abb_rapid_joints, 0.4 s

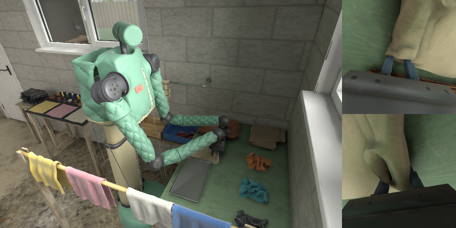R joints 21 -3 -50 82 14 -97 -39, 614 197 817, 0 0 -100, 100 0 0, 43. L joints 2 12 3 100 12 -102 -91, 622 371 823, 0 0 -100, -100 0 0, 27. Torso joints 945. Base. Camera 836 -1029 1974, -37 77 -53, 92 40 -6
T_ROB_R: MoveAbsJ [21.0,-2.8,-50.4,81.9,14.3,-97.1,-39.4], vmax, fine, tool0;
T_ROB_R: g_MoveTo 43.2;
T_ROB_L: MoveAbsJ [1.5,11.9,2.7,100.3,11.7,-102.0,-90.7], vmax, fine, tool0;
T_ROB_L: g_MoveTo 27.4;
Set_torso [944.9];
Set_base [0.0,0.0,0.0];

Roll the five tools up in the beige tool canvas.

T_ROB_R: MoveAbsJ [21.0,-2.8,-50.4,82.0,14.3,-97.1,-39.4], vmax, fine, tool0;
T_ROB_R: g_MoveTo 40.9;
T_ROB_L: MoveAbsJ [1.5,12.7,3.4,100.1,12.5,-101.9,-91.2], vmax, fine, tool0;
T_ROB_L: g_MoveTo 31.3;
